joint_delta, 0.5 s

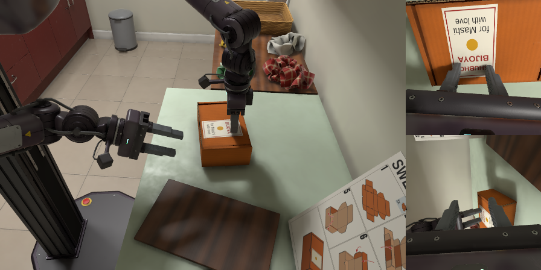R joints -22 40 -54 115 57 -13 -72, 390 -166 163, 94 1 -34, -34 0 -94, 50. L joints 72 -9 -108 34 -65 1 129, 561 -16 93, 3 0 -100, 13 99 1, 42. Torso joints 906. Base. Camera 420 -657 641, 6 73 -68, 100 -6 1

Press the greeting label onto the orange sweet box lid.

R500501500499499500502500 L486555523619504438548500 B500500500
